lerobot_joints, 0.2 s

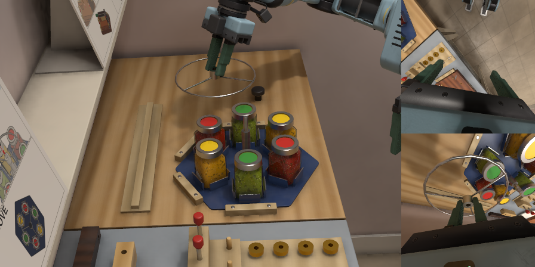R joints -43 69 96 114 90 -90 6, 346 -593 169, 41 -3 -91, 6 100 -1, 23. L joints 143 7 -85 88 -65 98 -97, 431 -32 253, 0 0 -100, 0 100 0, 110. Torso joints 390. Base. Camera 1119 285 805, -52 -64 -57, -74 66 -6
{"right_j1.pos": -43.2, "right_j2.pos": 69.0, "right_j3.pos": 95.5, "right_j4.pos": 114.0, "right_j5.pos": 90.2, "right_j6.pos": -89.6, "right_j7.pos": 6.1, "right_grip.pos": 21, "left_j1.pos": 143.3, "left_j2.pos": 7.4, "left_j3.pos": -85.4, "left_j4.pos": 88.0, "left_j5.pos": -65.3, "left_j6.pos": 98.2, "left_j7.pos": -96.5, "left_grip.pos": 100, "t1.pos": 389.9, "forward.pos": 0.0, "left.pos": 0.0, "turn_left.pos": 0.0}

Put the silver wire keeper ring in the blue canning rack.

{"right_j1.pos": -41.7, "right_j2.pos": 72.5, "right_j3.pos": 94.1, "right_j4.pos": 119.4, "right_j5.pos": 92.8, "right_j6.pos": -89.4, "right_j7.pos": 7.7, "right_grip.pos": 13, "left_j1.pos": 143.2, "left_j2.pos": 7.5, "left_j3.pos": -85.4, "left_j4.pos": 88.0, "left_j5.pos": -65.3, "left_j6.pos": 98.1, "left_j7.pos": -96.5, "left_grip.pos": 100, "t1.pos": 389.9, "forward.pos": -0.1, "left.pos": 0.0, "turn_left.pos": 0.0}
